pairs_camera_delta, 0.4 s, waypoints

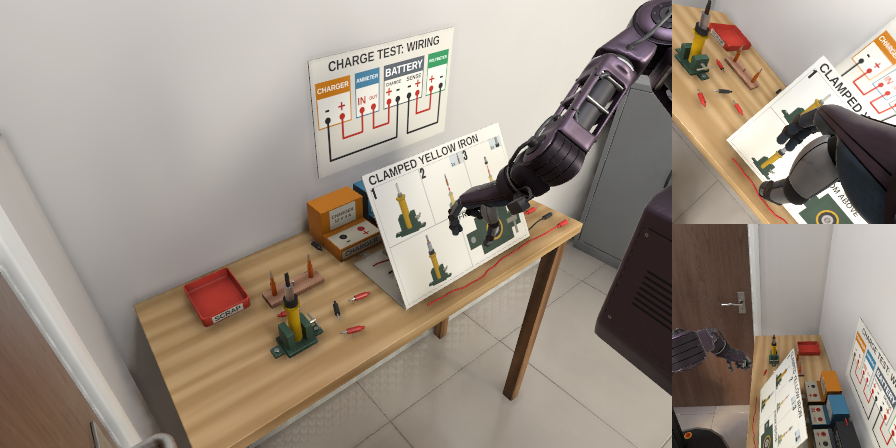R 244 19 776, 5 81 58, -72 -37 58, 44, tips 12 11 105, 20 67 105, 5 68 105, -8 34 56, -18 33 50. Base. Camera 697, -6 -81 -58

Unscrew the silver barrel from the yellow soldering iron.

position x=-2 y=+0 z=+0 rotation rx=+0.0 ry=+0.1 rz=-0.1 grip=+1 thumb thumb_x=+0 thumb_y=+0 thumb_z=+0 index index_x=+0 index_y=+1 index_z=+1 middle middle_x=+0 middle_y=+0 middle_z=+0 ring ring_x=+0 ring_y=+0 ring_z=+0 little little_x=+0 little_y=+0 little_z=+0 | base forward=+48 left=+108 turn_left=+2.9
